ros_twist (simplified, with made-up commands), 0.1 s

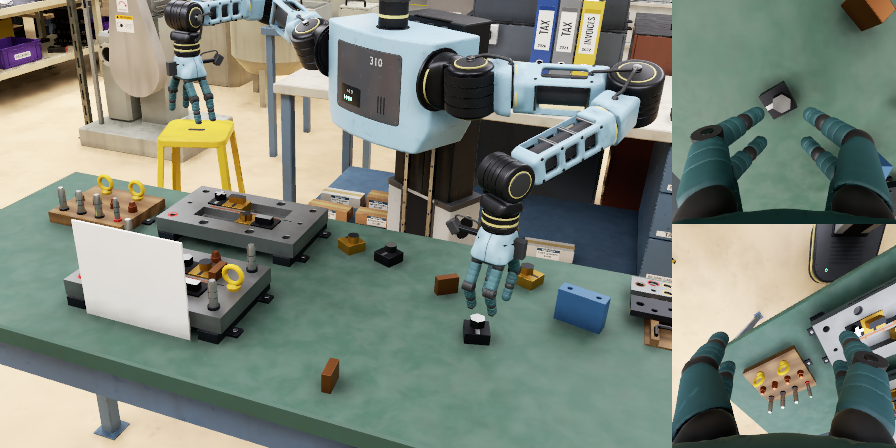R 302 -420 218, 0 0 -100, 0 100 0, 112, tips 19 -66 131, 19 66 131, -19 66 131, -19 -66 131. L 208 438 84, 0 0 -100, -97 -25 0, 40, tips 19 28 131, 19 -28 131, -19 -27 131, -19 28 131. Base. Camera 1051 1060 717, -56 -70 -44, -78 62 1

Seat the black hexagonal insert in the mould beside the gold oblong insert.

right_twist: {linear: {x: 0.000, y: 0.000, z: 0.000}, angular: {x: 0.00, y: 0.00, z: 0.00}}
right_gripper: {position: 0.112}
right_thumb: {thumb_x: 0.000, thumb_y: 0.000, thumb_z: 0.000}
right_index: {index_x: 0.000, index_y: 0.000, index_z: 0.000}
right_middle: {middle_x: 0.000, middle_y: 0.000, middle_z: 0.000}
right_ring: {ring_x: 0.000, ring_y: 0.000, ring_z: 0.000}
left_twist: {linear: {x: 0.004, y: 0.011, z: -0.075}, angular: {x: 0.04, y: 0.01, z: 0.00}}
left_gripper: {position: 0.040}
left_thumb: {thumb_x: 0.000, thumb_y: 0.000, thumb_z: 0.000}
left_index: {index_x: 0.000, index_y: 0.000, index_z: 0.000}
left_middle: {middle_x: 0.000, middle_y: 0.000, middle_z: 0.000}
left_ring: {ring_x: 0.000, ring_y: 0.000, ring_z: 0.000}
cmd_vel: {linear: {x: 0.000, y: 0.000}, angular: {z: 0.00}}
